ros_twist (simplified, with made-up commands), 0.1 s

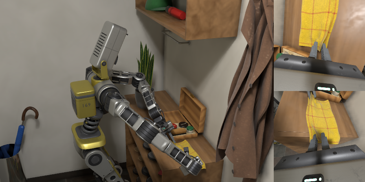R 385 -446 23, 35 75 -57, 89 -8 45, 14. L 402 -225 26, 38 -40 -83, -87 15 -47, 14. Base. Camera -353 -1560 1054, 34 85 -41, 93 -37 -1

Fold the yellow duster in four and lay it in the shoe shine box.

right_twist: {linear: {x: -0.090, y: 0.014, z: 0.151}, angular: {x: 0.00, y: 0.00, z: 0.00}}
right_gripper: {position: 0.014}
left_twist: {linear: {x: -0.090, y: 0.015, z: 0.156}, angular: {x: 0.00, y: 0.00, z: 0.00}}
left_gripper: {position: 0.014}
cmd_vel: {linear: {x: 0.000, y: 0.000}, angular: {z: 0.00}}
